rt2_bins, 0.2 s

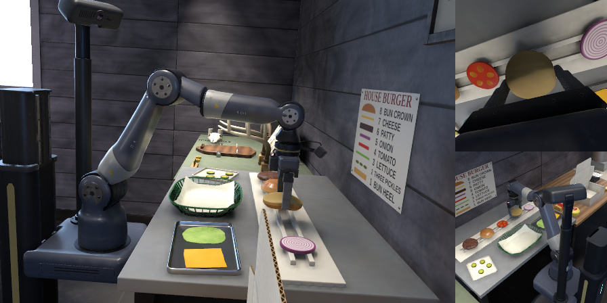R 580 -97 81, 0 -1 -100, 2 -100 1, 94. Base. Camera 444 -1068 391, -2 98 -19, 100 3 6

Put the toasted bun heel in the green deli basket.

0 123 131 129 128 128 128 37 128 128 128
